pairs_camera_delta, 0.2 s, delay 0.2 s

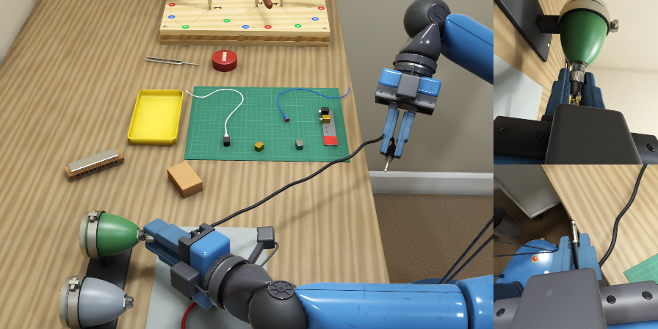R 237 -26 925, -28 96 -6, -93 -25 25, 11. L -128 102 808, -75 -34 57, 1 -86 -51, 18. Base. Camera 709, 0 -72 -70

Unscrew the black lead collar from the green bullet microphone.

R: position x=+0 y=+0 z=+0 grip=-11 | L: position x=+0 y=-1 z=-1 rotation rx=+2.3 ry=+0.0 rz=+0.0 grip=-10 | base forward=+0 left=+0 turn_left=+0.0
